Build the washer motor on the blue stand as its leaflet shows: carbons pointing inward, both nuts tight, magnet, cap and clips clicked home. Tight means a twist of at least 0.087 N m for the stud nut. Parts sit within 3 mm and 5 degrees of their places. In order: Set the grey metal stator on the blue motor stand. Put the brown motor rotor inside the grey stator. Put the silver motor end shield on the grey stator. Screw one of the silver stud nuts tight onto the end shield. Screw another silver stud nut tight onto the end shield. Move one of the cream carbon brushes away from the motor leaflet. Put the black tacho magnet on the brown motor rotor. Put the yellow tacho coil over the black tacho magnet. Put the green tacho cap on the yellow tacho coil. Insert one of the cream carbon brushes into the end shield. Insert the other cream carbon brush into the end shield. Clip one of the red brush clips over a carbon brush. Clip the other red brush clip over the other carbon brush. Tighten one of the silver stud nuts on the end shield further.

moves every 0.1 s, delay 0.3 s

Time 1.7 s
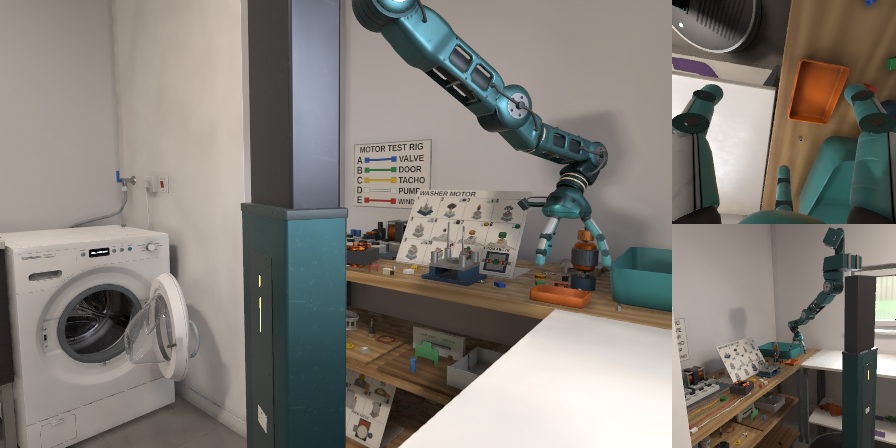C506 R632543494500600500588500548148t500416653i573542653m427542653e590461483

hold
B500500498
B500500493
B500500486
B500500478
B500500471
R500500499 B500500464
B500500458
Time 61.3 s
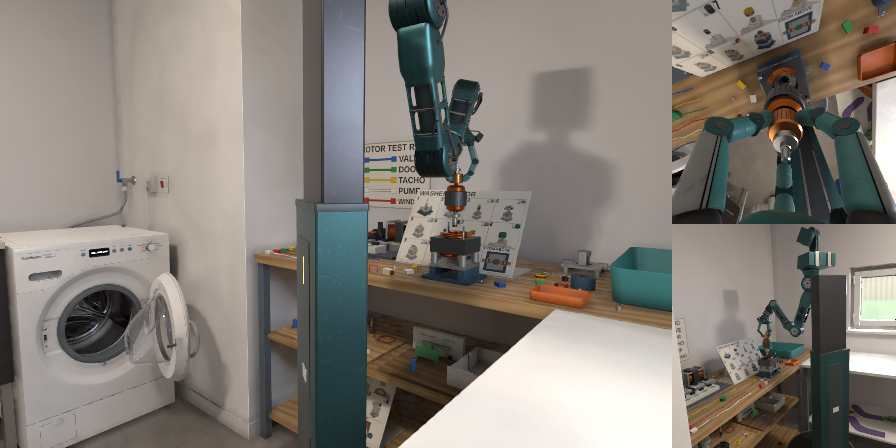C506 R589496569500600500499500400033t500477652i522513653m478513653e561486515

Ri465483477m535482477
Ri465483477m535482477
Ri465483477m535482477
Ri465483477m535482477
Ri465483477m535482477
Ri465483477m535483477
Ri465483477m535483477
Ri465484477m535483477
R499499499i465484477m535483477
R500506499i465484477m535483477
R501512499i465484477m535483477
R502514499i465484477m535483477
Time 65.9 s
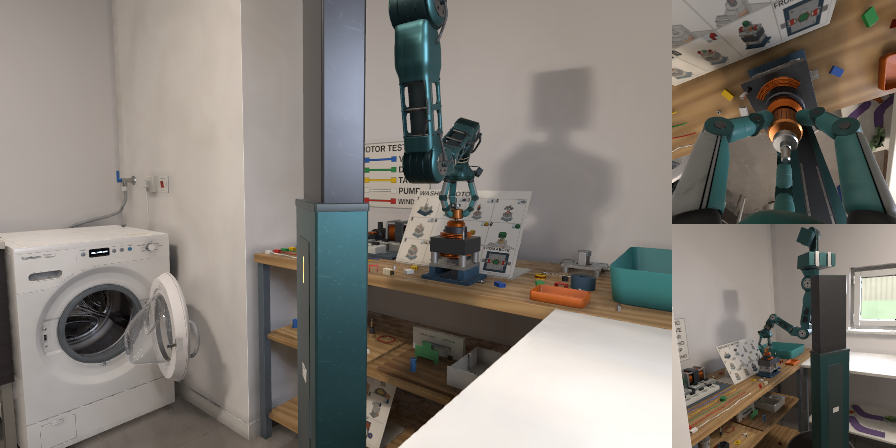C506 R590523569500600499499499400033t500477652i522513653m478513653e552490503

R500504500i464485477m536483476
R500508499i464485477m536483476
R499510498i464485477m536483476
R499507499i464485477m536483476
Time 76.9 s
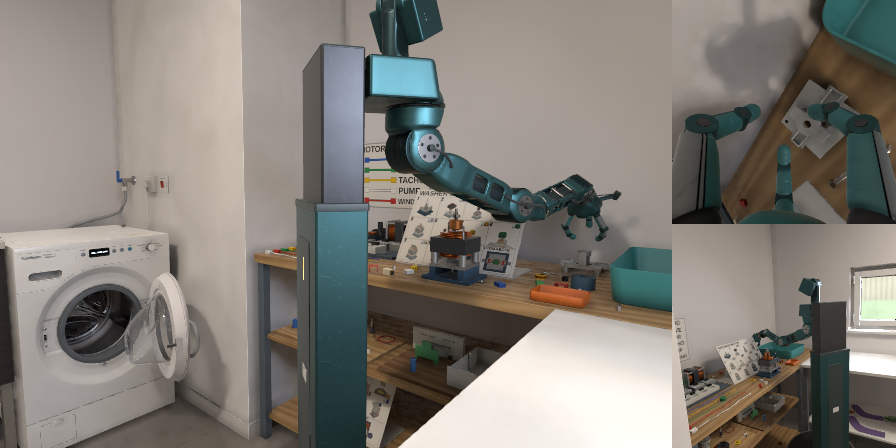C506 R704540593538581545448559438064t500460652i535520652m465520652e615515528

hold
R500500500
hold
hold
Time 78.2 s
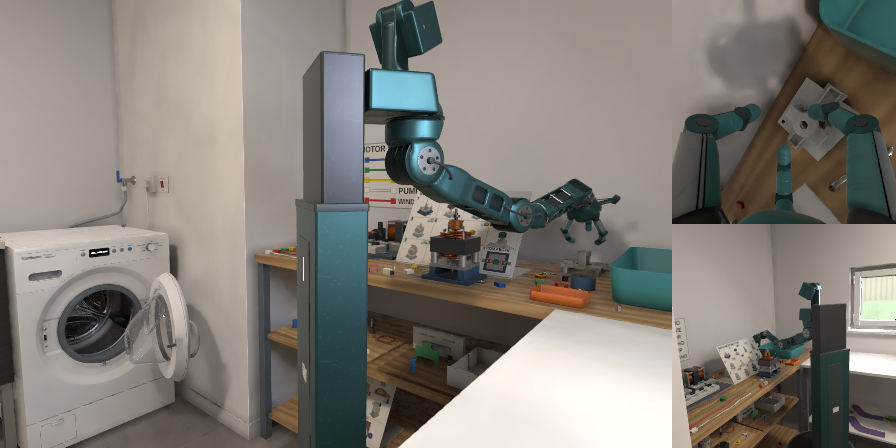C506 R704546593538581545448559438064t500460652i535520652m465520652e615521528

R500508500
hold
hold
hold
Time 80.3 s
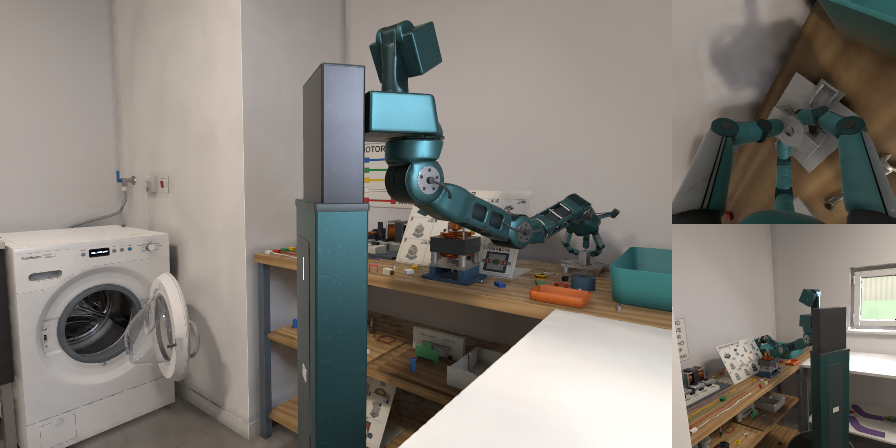C506 R704555593538581545448559438027t500489645i524514651m477513652e615532528

Rt500501500i478487489m522488489
Rm522487488
Ri477487488
Ri478487489
Rt500499500i479488489m521488489
Ri480488490m520488490
Rm520489490
hold
Rt500501500i478487489m521488489
Rm522487488
Ri477487488
Ri478487489
Rt500499500i479488489m521488489
Ri480488490m520488490
Rm520489490
hold
Rt500501500i478487489m521488489
Rm522487488
hold
hold
Rt500499500i479488489m521488489
Ri480488490m520488490
Rm520489490
hold
Rt500501500i478487489m521488489
Rm522487488
hold
hold
Rt500499500i479488489m521488489
Ri480488490m520488490
Rm520489490
hold
Rt500501500i478487489m521488489
Rm522487488
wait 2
R497499499t500499500i479488489m521488489
R493499499i480488490m520488490
R487499500t500498500m520489490
R483499501t500499500
R479499501t500501500i478487489m521488489
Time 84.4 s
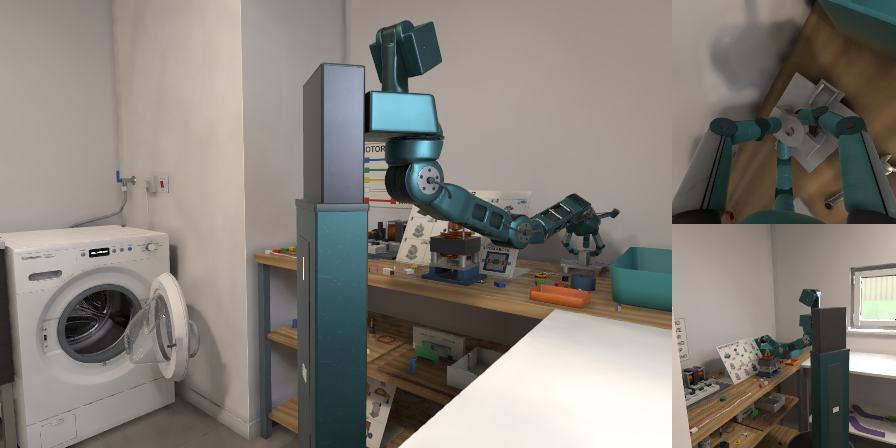C506 R704555593538581545448559438028t500488646i524514651m477513652e615532528

R478499501t500503499i477487488m523487487
R479499500i476486487
R481499500
R485499500t500499500i478487488m522487488
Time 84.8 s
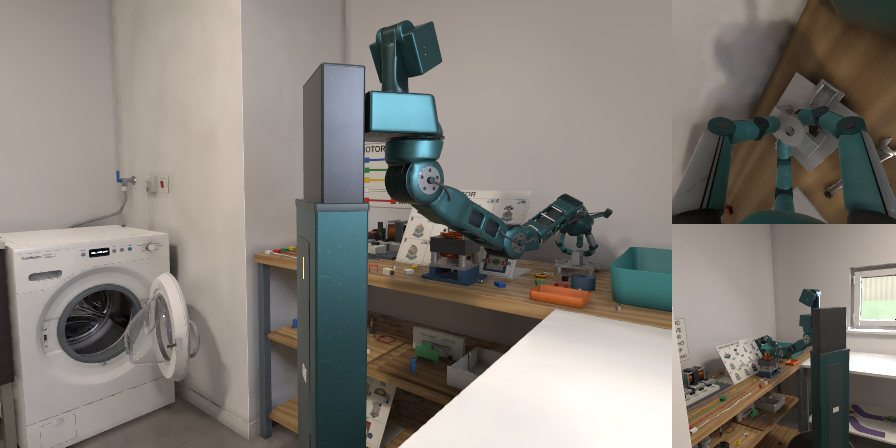C506 R697555593538581545448559439029t500486646i524514651m477513652e611540527

R490499500500500500500t500498501i478488489m521488489
R495499500i479488489
hold
Ri478487489
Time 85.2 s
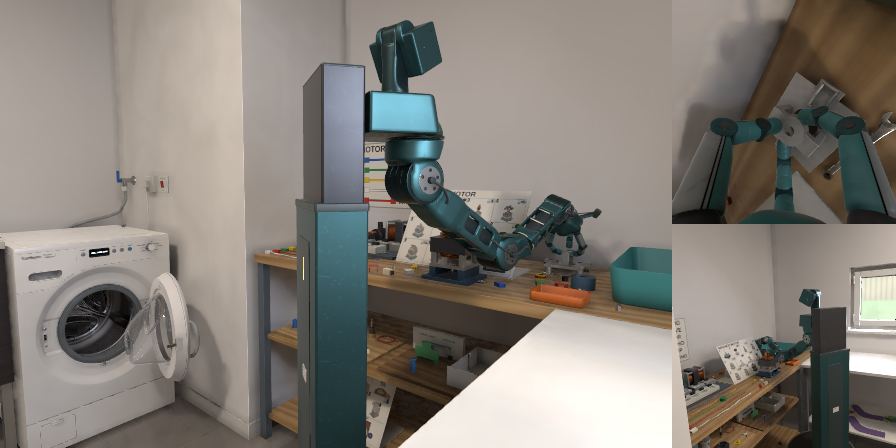C506 R690555593538581545448559439027t500489645i524514651m477513651e606547527

hold
hold
Ri479488489
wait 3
Rt500497501i482490491m518490491
R500498500t500487504i494496497m506497497
Rt500477506i506504500m493504500
Rt500478505i510506501m490506501
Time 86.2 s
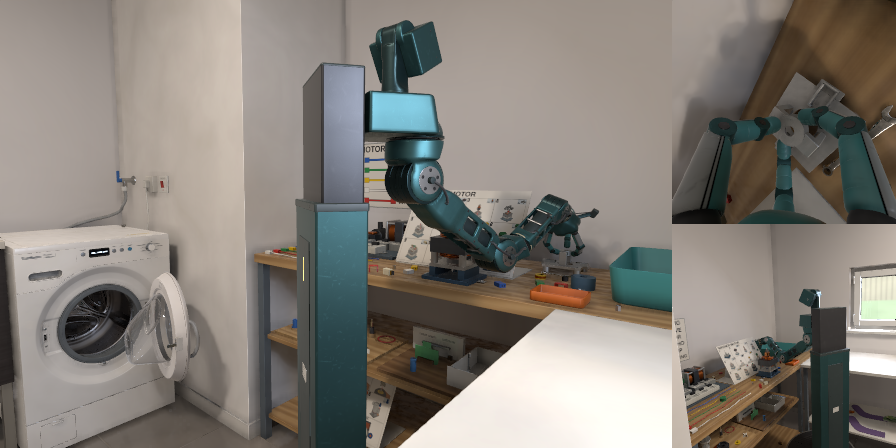C506 R688555593538581545448559439029t500487646i524514651m477513652e605547527

Ri510506501m489506501
Rt500494501i507504501m493504501
Ri502501500
hold
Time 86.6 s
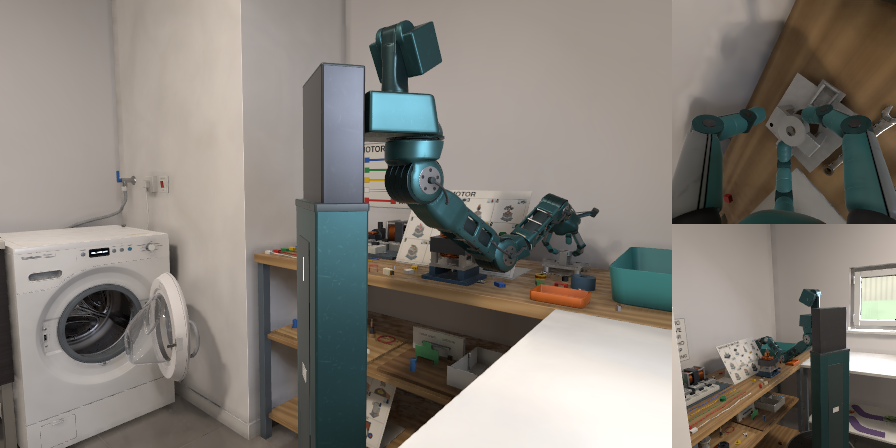C506 R688554594538581545448559439054t500464652i530518652m470517652e606547527

Rm501500500
hold
R500499499
hold
R500498500
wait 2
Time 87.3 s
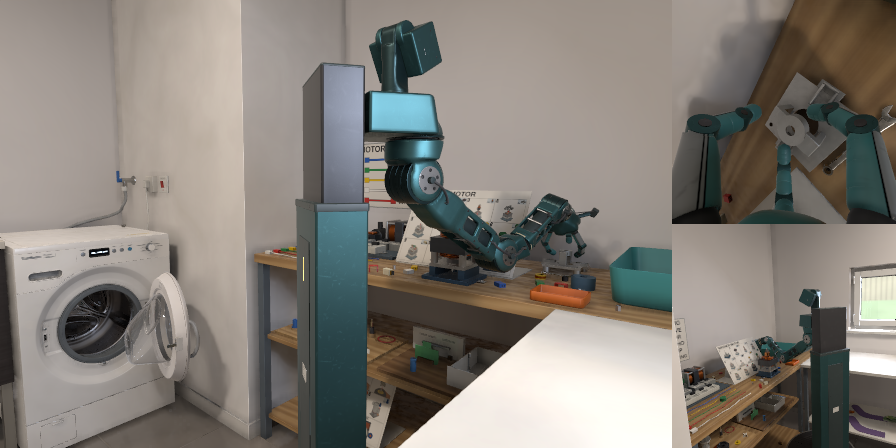C506 R688554593538581545448559439062t500461653i534520652m466520653e606547527

hold
R500487500
R501474499499500498500
R507471494492497491500
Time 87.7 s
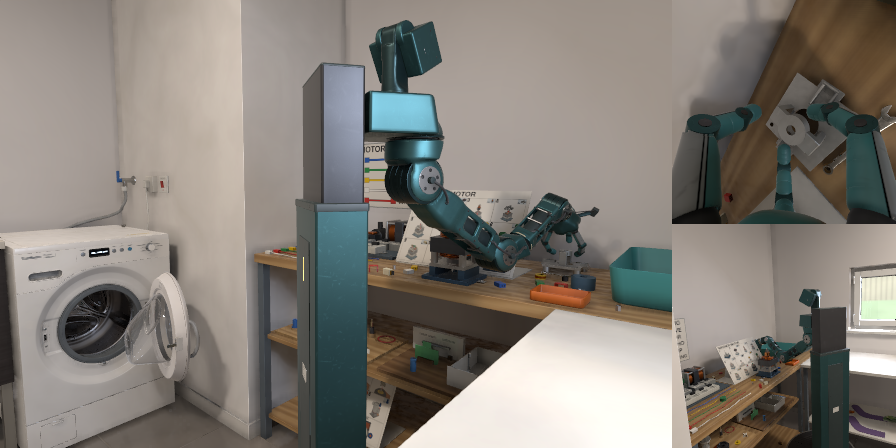C506 R688554593538581545448559439062t500461653i534520652m466520653e606547527

R513477488483494483500
R517477484476492478500
R519474484474492475500
R519469485473491474500
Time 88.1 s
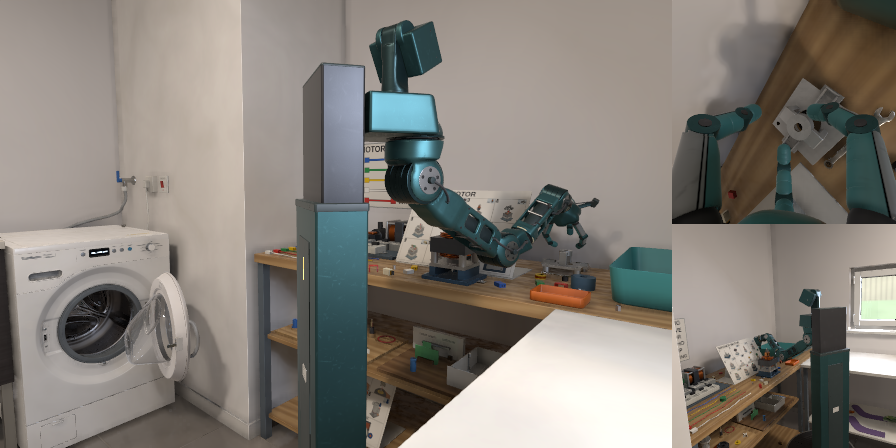C506 R689546593542580542452559435062t500461653i534520652m466520653e608544529

R518467486473490474500
R517464488473490474500
R516463490472490474500
R514460494472489473500
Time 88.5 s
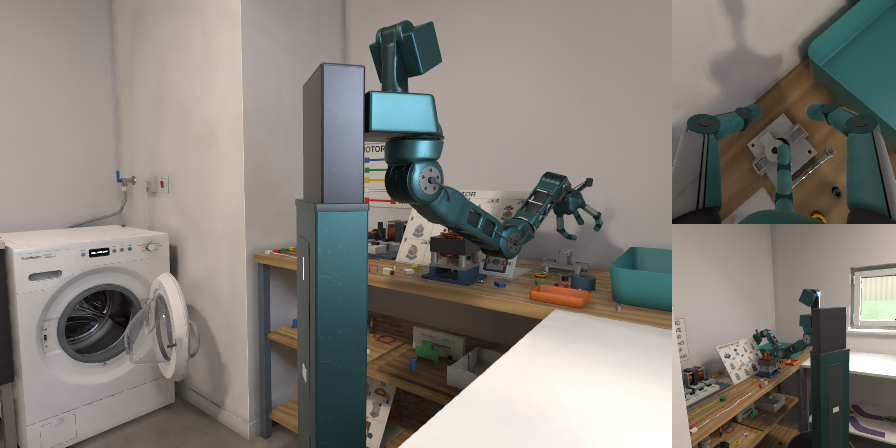C506 R698535585565573521479544413062t500461653i534520652m466520653e610538531

R512460497472489474500
R510459500471489474500
R509460502471489474500
R507462506471488475500
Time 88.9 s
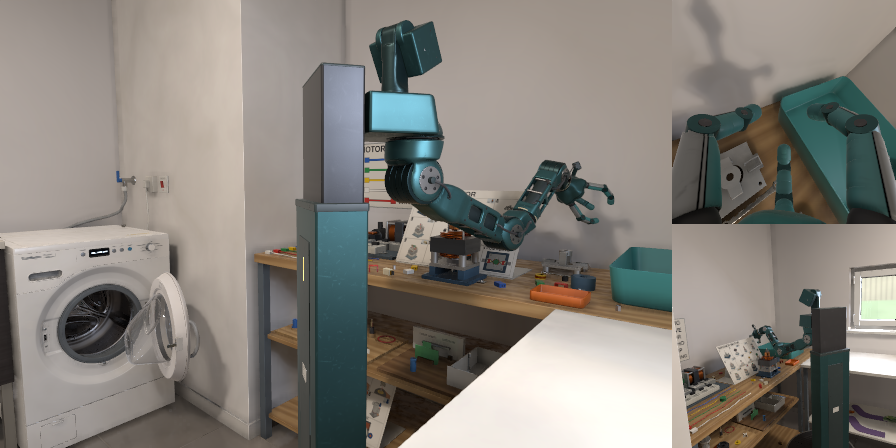C506 R705519581587549508504510401062t500461653i534520652m466520653e611533532

R505464509470488475500
R502466513470487475500
R499470515470487476500
R497473518470487477500
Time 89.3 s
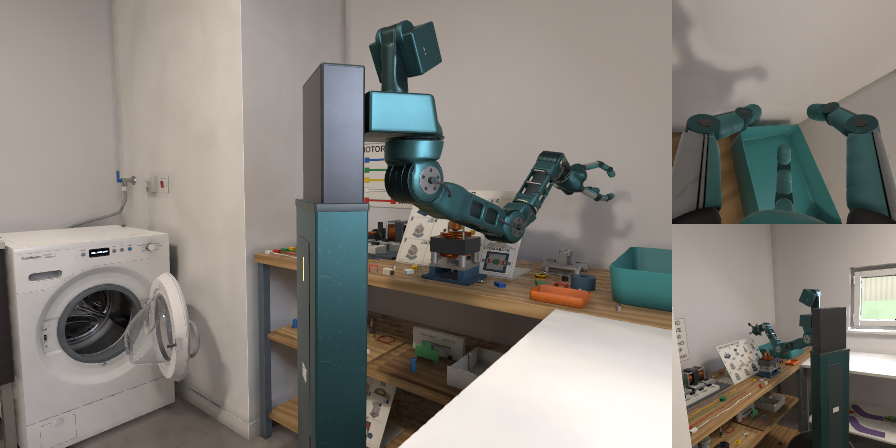C506 R709502582598518509515465407062t500461653i534520652m466520653e613529534

R495477520470487477500
R493481522470486477500
R491486523470485478500
R489490524470485479500
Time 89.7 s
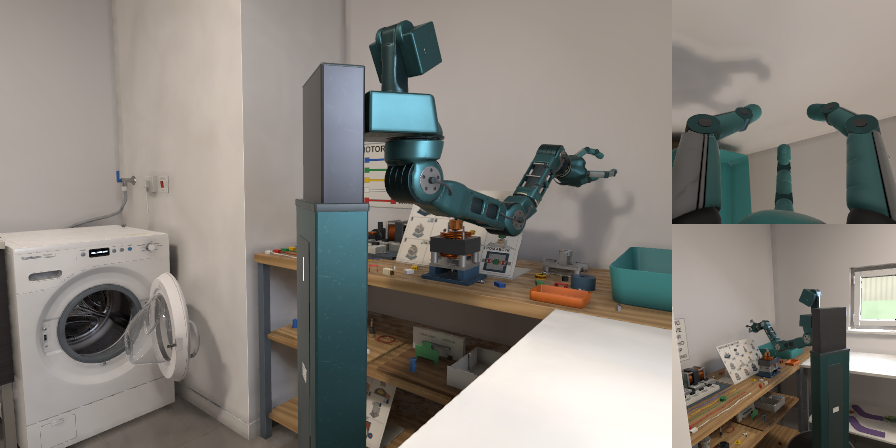C506 R709488589596491526511426434062t500461653i534520652m466520653e613524536

R488495524470485479500
R487500524470484479500
R486505523469484480500
R486509521469484480500
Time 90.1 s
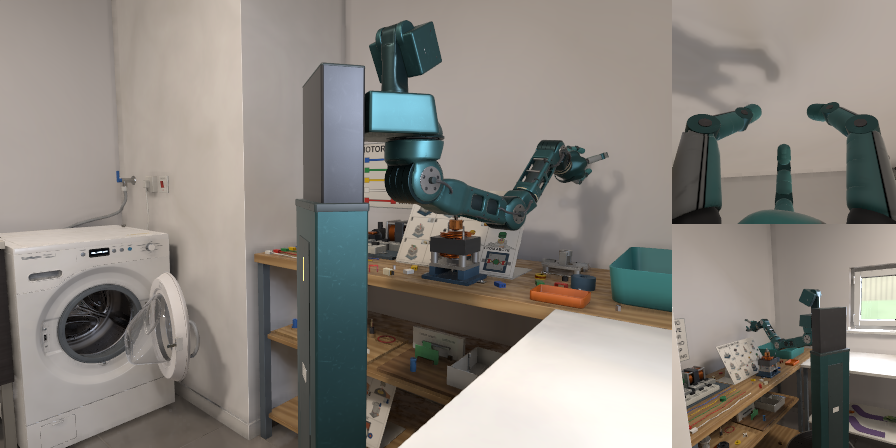C506 R705482599583478552493404471062t500461653i534520652m466520653e614520537

R485513519469483481500
R485518516469483481500
R485521514469482482500
R486526510468482482500
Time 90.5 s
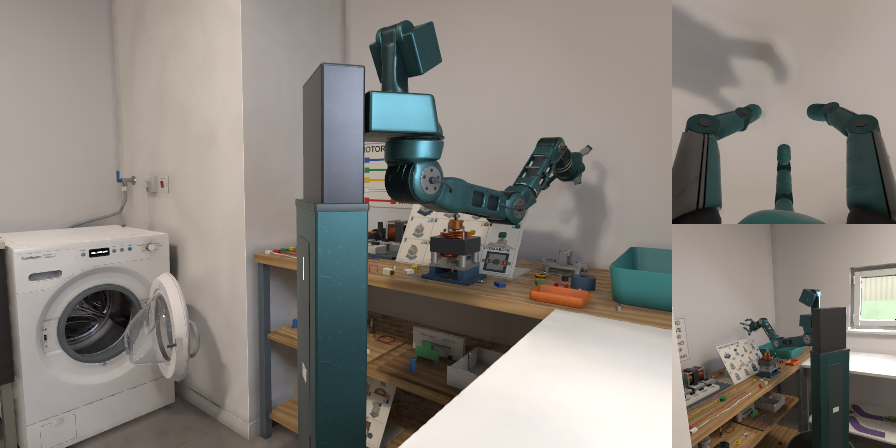C506 R699483609562485577466406509062t500461653i534520652m466520653e614517538

R487529507468481483500
R489533503468481483500
R490535499468481484500
R491538495469481485500
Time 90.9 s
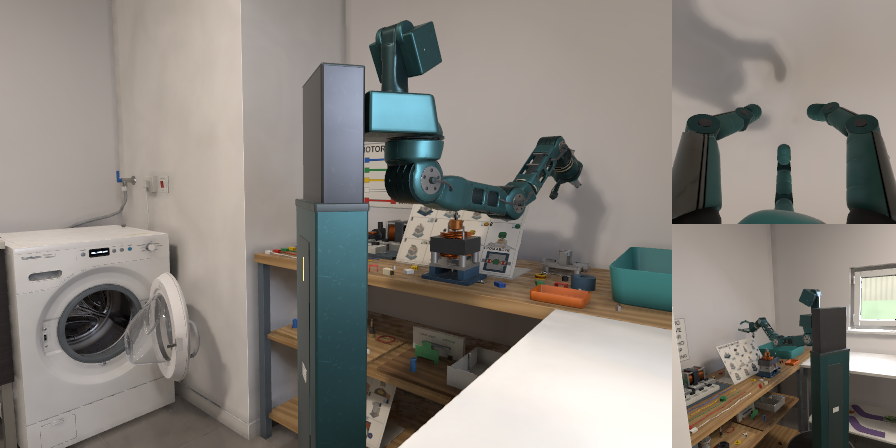C506 R692493615539510592438429534062t500461653i534520652m466520653e614514539

R492538492469480485500
R495539488468479486500
R497539485468479486500
R498538481469479487500
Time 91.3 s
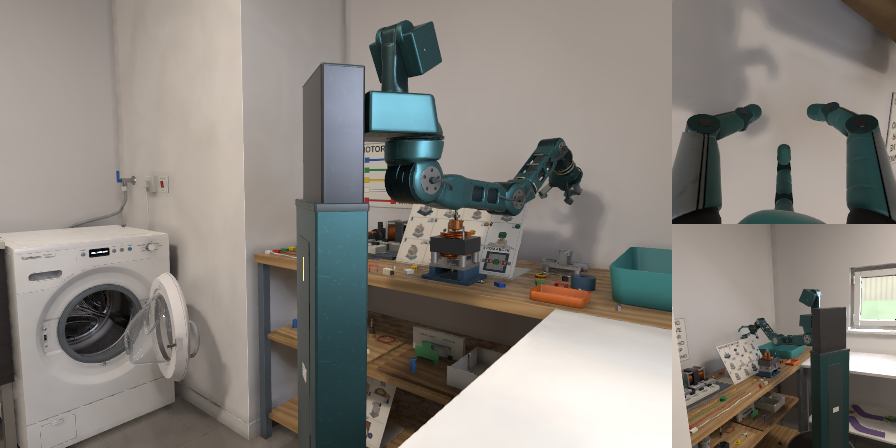C506 R687508615520544588415464538062t500461653i534520652m466520653e614511540

R500537479470479488500
R502535476470479488500
R504532475470479488500
R504527475472480490500
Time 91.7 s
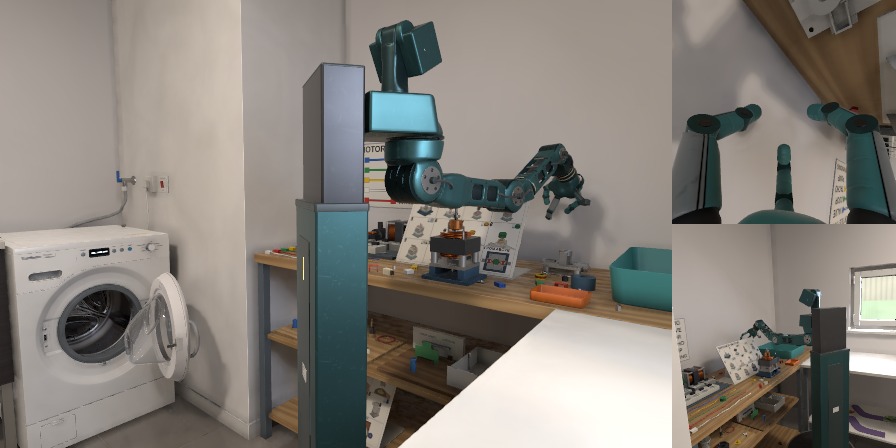C506 R685525608509576564402496518062t500461653i534520652m466520653e614509541

R505521478476482492500
R505515483482486494500
R504509488488491495500
R502504494494495497500
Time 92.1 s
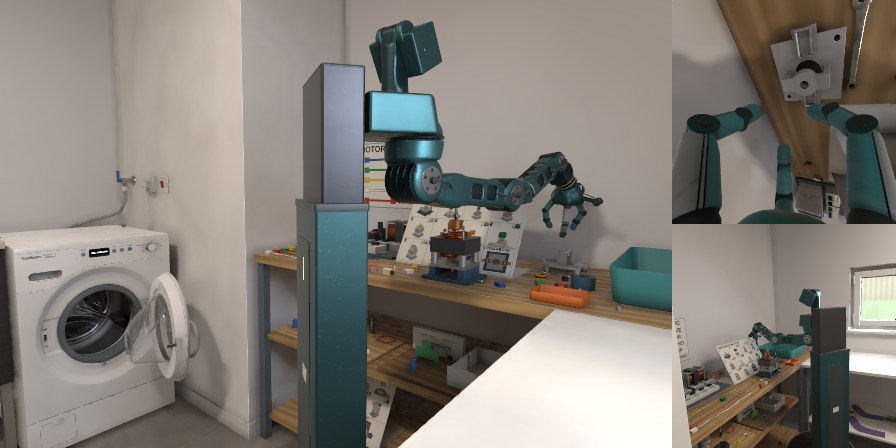C506 R687539597508595531402513486062t500461653i534520652m466520653e614509541

hold
hold
hold
hold
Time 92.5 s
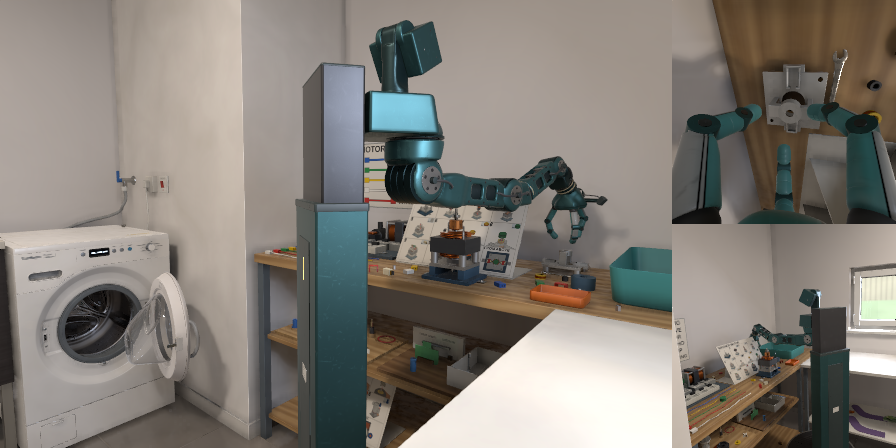C506 R688544591512598514406516469062t500461653i534520652m466520653e613509542

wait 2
R500509499
R500518499
R500523499499500501500
R500521500
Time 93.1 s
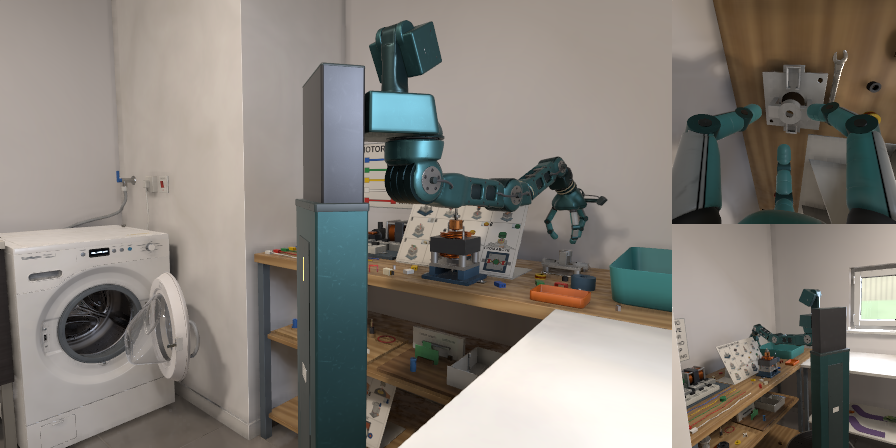C506 R688544591512598514406516469062t500461653i534520652m466520653e613509542

R500518500
R500514500
R500509500
R500506499
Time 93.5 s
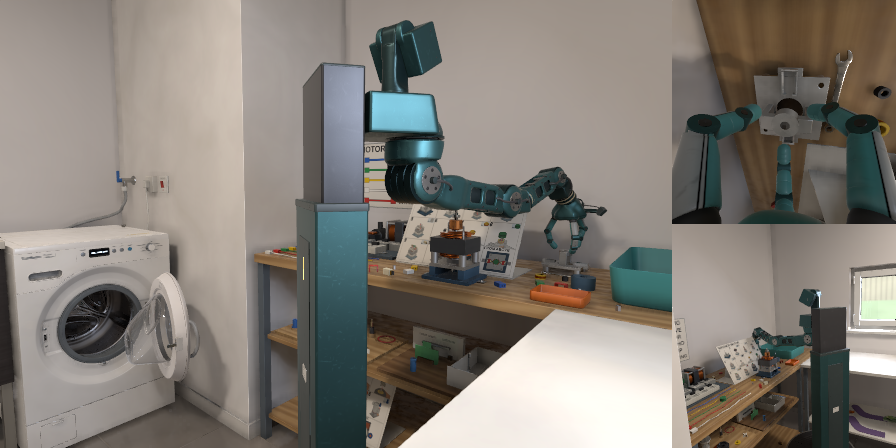C506 R688553591511599513406514468062t500461653i534520652m466520653e613513541

hold
R500500500
hold
hold
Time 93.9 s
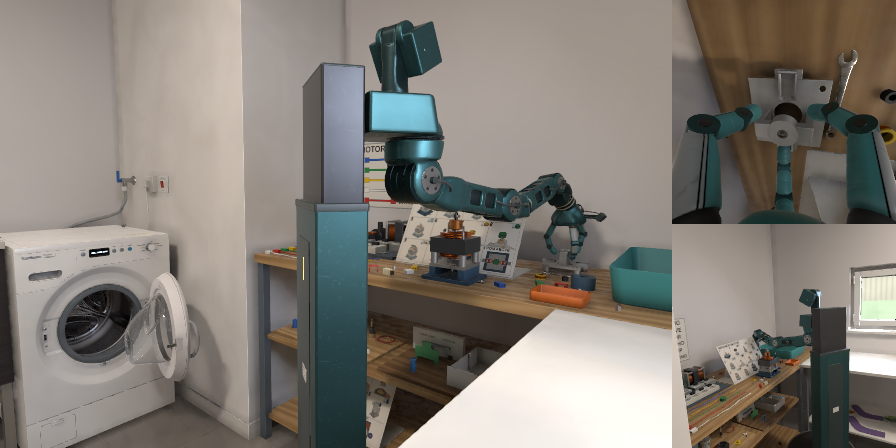C506 R688556591511599513406515469062t500461653i534520652m466520653e613516541

Rt500506500i496497500m505497500
Rt500511500i491495500m510494500
Rt500512500i490494500m511494500
Rt500512500i490494500m511494500
Rt500512500i490494500m500500499
Rt500506499
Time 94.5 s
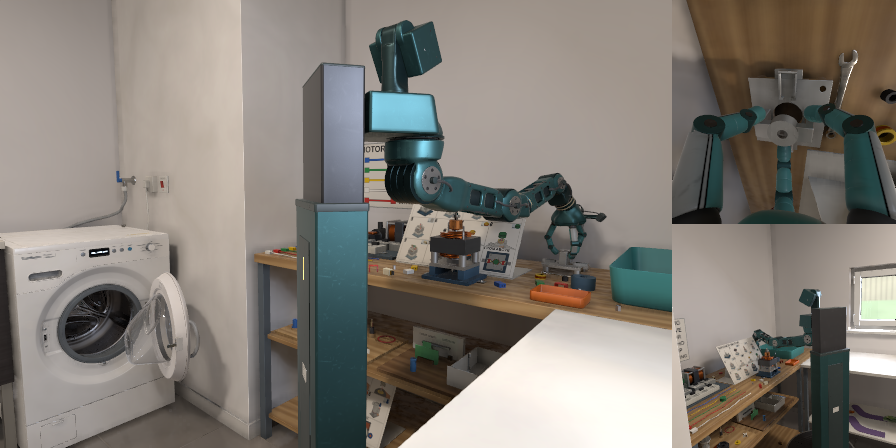C506 R688556591511599513406515469049t500469653i529517652m472516653e613516541

Rt500505498i495497498m510494497
Rt500512494i486492492m526485489
Rt500521488i476487483m537479479
Rt500525486i472485481m539478475
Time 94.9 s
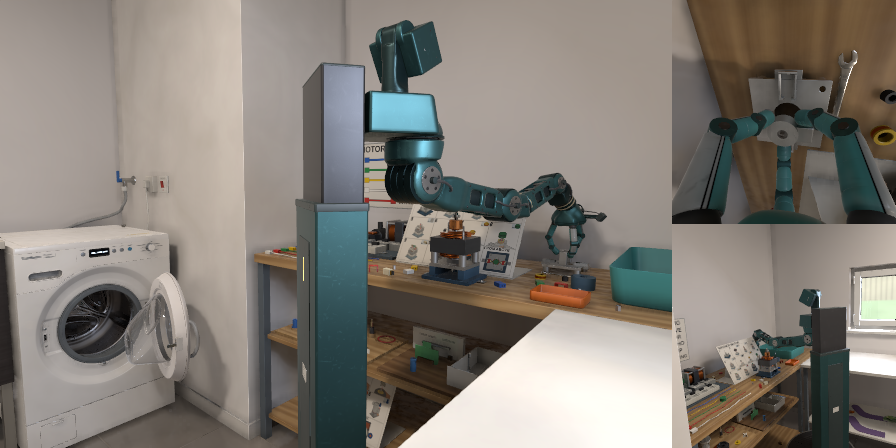C506 R689556591511599513406515469035t500478653i520511653m471516653e613516541

Rt500523487i474487483
Ri475487485m537478478
Ri475488485
Ri475488485m537478477
Ri475489484m537478477
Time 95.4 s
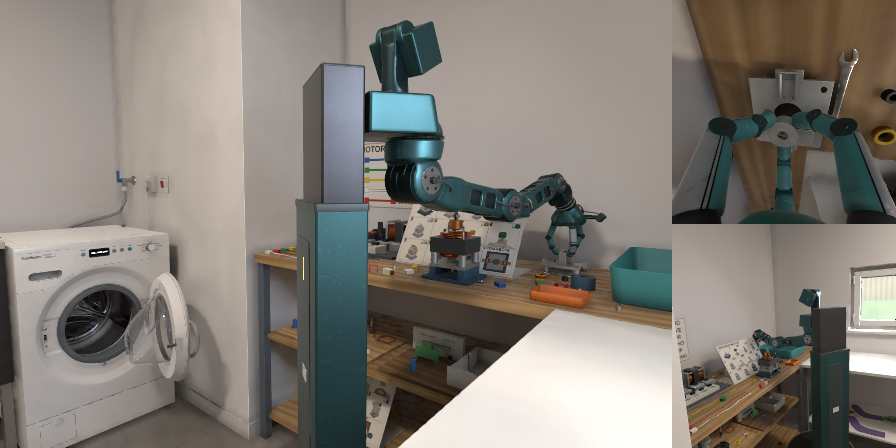C506 R688557591511599513406514468030t500480651i517510650m473515653e613516541

Rt499522488i475489484m537478477
R500496500t499522488i475489485m537478477e500498500
R500492500t499522488i475490485m537478477e500494500
R500487500t499522488i475490485m537478477e499489500
R500483500t499522488i474490485m537478477e499485500
R500479500t499522488i474491485m537478477e499482499
R500476499t499522488i474491485m537477476e500480499
